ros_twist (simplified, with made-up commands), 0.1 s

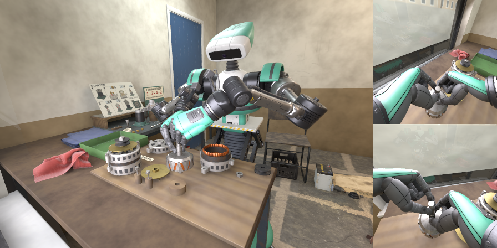R 605 34 154, 29 51 -81, 87 -49 0, 4, tips 15 34 124, 16 61 125, 6 45 63, -10 43 56, -22 42 51. L 611 42 193, -31 -55 -77, -87 50 0, 1, tips 14 -35 124, 16 -56 126, 7 -45 63, -10 -43 56, -22 -42 51. Base. Camera 1018 360 371, -79 -56 -25, -57 82 -5

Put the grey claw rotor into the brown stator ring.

right_twist: {linear: {x: -0.139, y: 0.023, z: 0.044}, angular: {x: 0.00, y: 0.00, z: 0.00}}
right_gripper: {position: 0.000}
right_thumb: {thumb_x: 0.000, thumb_y: 0.000, thumb_z: 0.000}
right_index: {index_x: 0.000, index_y: 0.000, index_z: 0.000}
right_middle: {middle_x: 0.000, middle_y: 0.000, middle_z: 0.000}
right_ring: {ring_x: 0.000, ring_y: 0.000, ring_z: 0.000}
right_little: {little_x: 0.000, little_y: 0.000, little_z: 0.000}
left_twist: {linear: {x: -0.139, y: 0.024, z: 0.046}, angular: {x: 0.00, y: 0.00, z: 0.00}}
left_gripper: {position: 0.001}
left_thumb: {thumb_x: 0.000, thumb_y: 0.000, thumb_z: 0.000}
left_index: {index_x: 0.000, index_y: 0.000, index_z: 0.000}
left_middle: {middle_x: 0.000, middle_y: 0.000, middle_z: 0.000}
left_ring: {ring_x: 0.000, ring_y: 0.000, ring_z: 0.000}
left_little: {little_x: 0.000, little_y: 0.000, little_z: 0.000}
cmd_vel: {linear: {x: 0.000, y: 0.000}, angular: {z: 0.00}}
